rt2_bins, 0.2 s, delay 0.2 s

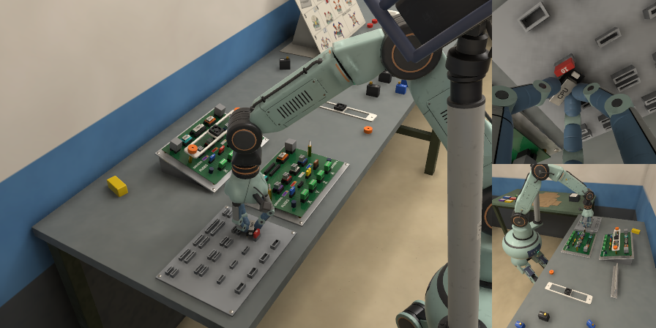R 354 343 23, 1 5 -100, 69 73 4, 8, tips 0 -24 146, 6 3 148, -5 1 147. Base. Camera -335 869 820, 64 -50 -59, -64 -76 -6

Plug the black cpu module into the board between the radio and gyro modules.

0 128 128 134 128 128 128 233 128 129 126 126 126 126 130 127 126 128 128 128
